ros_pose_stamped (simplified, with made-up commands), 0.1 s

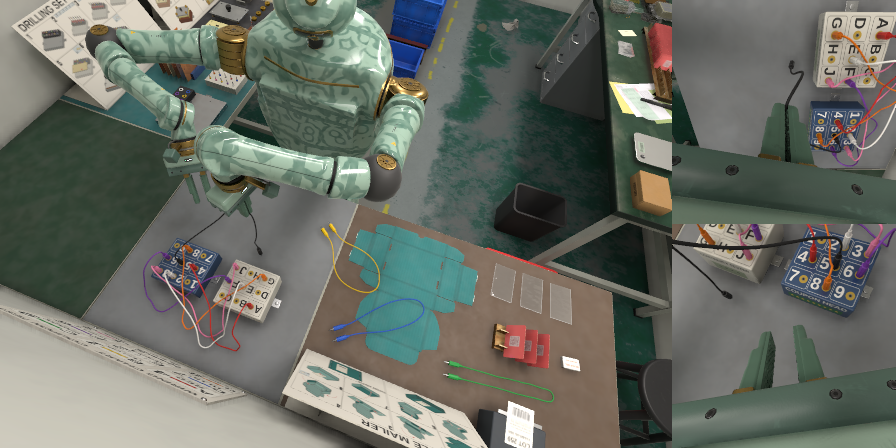R 467 -172 155, 50 36 -79, 59 -81 0, 21. L 493 -12 239, 0 0 -100, 98 -21 0, 2. Base. Camera 761 273 875, -44 -11 -89, -36 93 6
right_pose: {position: {x: 0.4667, y: -0.1722, z: 0.1549}, orientation: {x: -0.899, y: -0.293, z: -0.310, w: 0.098}}
right_gripper: {position: 0.0206}
left_pose: {position: {x: 0.4932, y: -0.0125, z: 0.2393}, orientation: {x: -0.778, y: -0.628, z: -0.001, w: 0.001}}
left_gripper: {position: 0.0018}
base: {forward: 0.0000, left: 0.0000, turn_left: 0.000}

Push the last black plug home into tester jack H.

right_pose: {position: {x: 0.4432, y: -0.1306, z: 0.1477}, orientation: {x: -0.891, y: -0.320, z: -0.303, w: 0.111}}
left_pose: {position: {x: 0.4935, y: -0.0123, z: 0.2391}, orientation: {x: -0.778, y: -0.628, z: -0.001, w: 0.001}}
left_gripper: {position: 0.0000}
base: {forward: 0.0000, left: 0.0001, turn_left: 0.000}
